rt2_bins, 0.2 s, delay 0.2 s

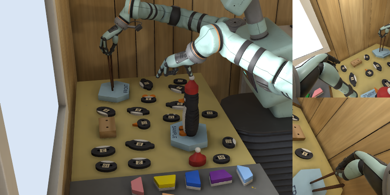R 670 -192 199, 10 -5 -99, 94 34 8, 0, tips 12 35 104, 17 43 104, 3 47 106. L 465 269 291, 0 -50 -87, -100 0 0, 61, tips 13 11 103, 13 -89 104, 5 -36 63. Base. Camera 625 1424 805, -6 -89 -45, -100 8 -2

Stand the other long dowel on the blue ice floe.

0 128 128 127 128 128 128 255 128 128 128 128 128 128 128 128 128 128 128 128 128 128 128 62 128 128 128 128 128 128 128 128 128 128 128 128
